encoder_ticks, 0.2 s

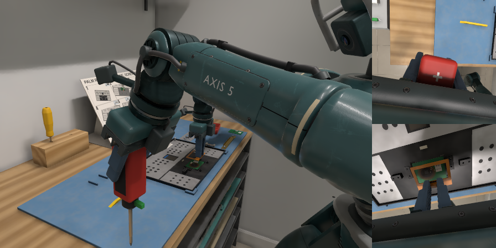R joints 78 61 -81 119 -95 92 -102, 394 -250 58, 0 0 -100, -36 -93 0, 13. L joints 118 54 -100 103 100 -74 19, 514 215 242, 38 -22 -90, -51 -86 0, 42. Torso joints 313. Base. Camera 392 595 458, 6 -94 -33, -100 -8 5
2940,2745,1130,3401,964,3093,887,13,3392,2667,905,3220,3191,1207,2260,42,313,0,0,2048

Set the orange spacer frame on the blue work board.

2929,2829,1139,3420,971,3080,824,0,3393,2667,906,3220,3192,1206,2260,32,313,0,0,2048
